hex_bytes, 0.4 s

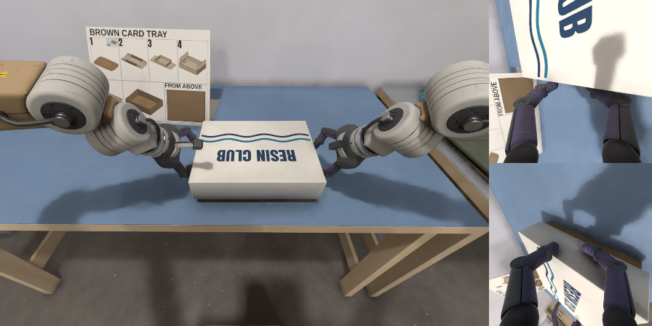R 188 378 402, -26 77 58, 0 60 -80, 36, tips 0 -27 146, 0 26 146. L -131 376 403, 26 77 59, 0 61 -79, 40, tips 0 28 147, 0 -28 147. Base. Head 0 45. Camera 1245, 0 71 70, 100 0 0

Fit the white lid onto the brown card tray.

82184D85E800800800B498008008008008008007EB84F866800800800ABA800800800800800800800800800800800
